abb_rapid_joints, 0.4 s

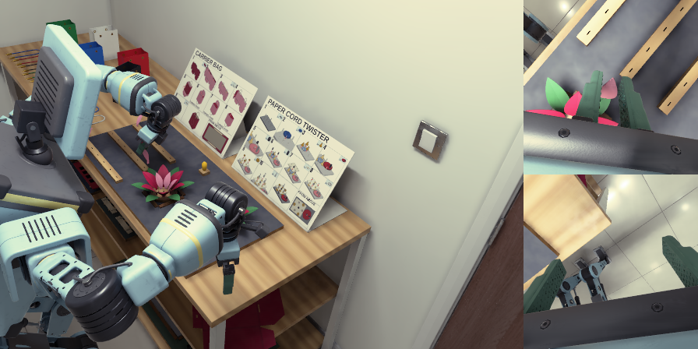R joints 30 116 19 103 118 -97 40, 420 -471 207, 0 0 -100, -35 -94 0, 110. L joints 153 18 -110 87 -60 110 6, 487 153 149, -25 40 -88, 84 54 0, 20. Torso joints 281. Base. Camera 14 -1089 1062, 50 62 -61, 82 -57 9
T_ROB_R: MoveAbsJ [30.2,115.7,18.9,102.6,118.0,-96.6,39.9], vmax, fine, tool0;
T_ROB_R: g_MoveTo 110.0;
T_ROB_L: MoveAbsJ [153.1,18.2,-109.8,87.5,-60.1,110.3,5.6], vmax, fine, tool0;
T_ROB_L: g_MoveTo 19.7;
Set_torso [280.6];
Set_base [0.0,0.0,0.0];

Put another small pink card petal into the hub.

T_ROB_R: MoveAbsJ [30.3,115.7,18.9,102.7,118.1,-96.6,40.0], vmax, fine, tool0;
T_ROB_L: MoveAbsJ [147.0,8.3,-111.0,75.1,-47.8,104.4,34.1], vmax, fine, tool0;
T_ROB_L: g_MoveTo 19.6;
